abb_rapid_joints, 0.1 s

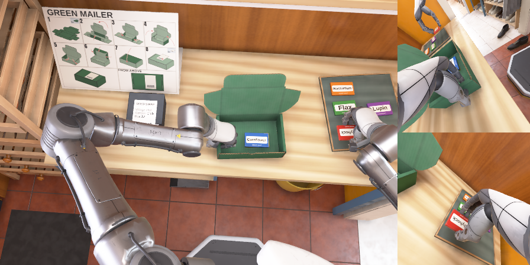R joints 12 46 -28 121 24 -74 39, 569 -300 97, 1 0 -100, 99 12 1, 44, tips 13 15 134, 25 75 136, 7 76 135, -11 72 131. L joints 67 53 -101 116 62 -28 1, 505 106 38, -1 9 -100, -10 99 9, 0, tips 17 -35 122, 20 -55 122, 7 -48 68, -11 -47 61. Torso joints 819. Base. Camera 128 144 1246, 33 3 -94, 7 -100 -1
T_ROB_R: MoveAbsJ [12.3,45.6,-27.6,121.5,24.1,-73.9,39.0], vmax, fine, tool0;
T_ROB_R: g_MoveTo 44.2;
T_ROB_R: Set_thumb [12.7,15.0,134.2];
T_ROB_R: Set_index [25.4,75.1,136.0];
T_ROB_R: Set_middle [6.6,75.7,135.2];
T_ROB_R: Set_ring [-11.1,71.7,131.3];
T_ROB_L: MoveAbsJ [66.6,53.2,-100.9,116.2,62.0,-28.2,1.3], vmax, fine, tool0;
T_ROB_L: g_MoveTo 0.5;
T_ROB_L: Set_thumb [17.2,-34.9,121.6];
T_ROB_L: Set_index [20.2,-54.9,122.5];
T_ROB_L: Set_middle [7.3,-48.4,67.7];
T_ROB_L: Set_ring [-10.7,-46.5,60.7];
Set_torso [818.7];
Set_base [0.0,0.0,0.0];

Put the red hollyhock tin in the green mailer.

T_ROB_R: MoveAbsJ [14.5,40.6,-32.1,123.9,18.6,-79.7,42.8], vmax, fine, tool0;
T_ROB_R: g_MoveTo 29.7;
T_ROB_R: Set_thumb [13.7,41.0,129.1];
T_ROB_R: Set_index [23.0,58.7,131.9];
T_ROB_R: Set_middle [6.3,68.8,133.1];
T_ROB_R: Set_ring [-11.1,70.2,131.1];
T_ROB_L: MoveAbsJ [66.7,53.2,-101.0,116.2,62.0,-28.3,1.3], vmax, fine, tool0;
T_ROB_L: Set_thumb [16.1,-56.9,111.6];
T_ROB_L: Set_index [24.3,-34.7,108.2];
T_ROB_L: Set_middle [7.2,-48.4,67.6];
T_ROB_L: Set_ring [-10.7,-45.8,61.1];
